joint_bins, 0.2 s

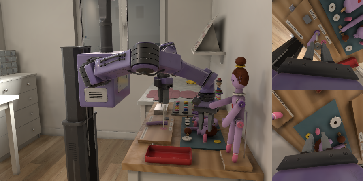R joints 110 35 59 95 -50 -83 6, 528 -156 75, 0 1 -100, -94 34 0, 27. L joints 107 30 83 126 -47 -99 -10, 330 32 143, 0 0 -100, 71 -70 1, 26. Torso joints 680. Base. Camera 451 -1228 438, -20 96 -19, 98 20 -2

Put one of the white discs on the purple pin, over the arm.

123 127 126 127 123 134 126 73 126 134 127 129 126 128 123 0 128 128 128 128
